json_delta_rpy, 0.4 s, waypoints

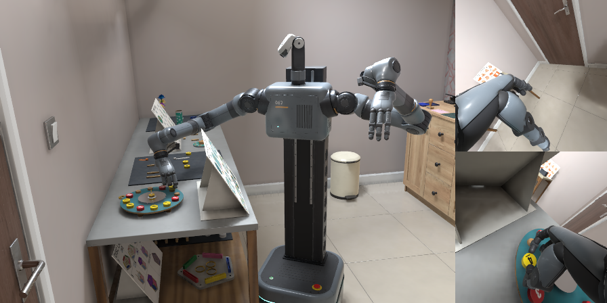R 445 -476 43, -4 3 -100, 74 68 -1, 13, tips 16 25 109, 26 64 110, 6 45 64, -14 43 57. L 476 375 357, 0 0 -100, -100 0 0, 96, tips 17 13 122, 29 -106 123, 6 -107 125, -18 -107 121. Base. Camera 1896 461 736, -87 -39 -30, -39 92 -5

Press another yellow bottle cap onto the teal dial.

{"right": {"position": {"x": 4.1, "y": -0.8, "z": -9.1}, "rotation": {"roll": 4.1, "pitch": 4.8, "yaw": 0.7}, "grip": 0.00, "thumb": {"thumb_x": 4.2, "thumb_y": 20.0, "thumb_z": -9.1}, "index": {"index_x": -1.5, "index_y": -18.4, "index_z": -11.5}, "middle": {"middle_x": 0.0, "middle_y": 0.0, "middle_z": 0.5}, "ring": {"ring_x": 0.1, "ring_y": -0.1, "ring_z": 0.1}}, "left": {"position": {"x": 1.2, "y": -0.4, "z": -0.3}, "rotation": {"roll": 0.0, "pitch": 0.1, "yaw": 0.0}}, "base": {"forward": -0.1, "left": 0.0, "turn_left": 0.0}}
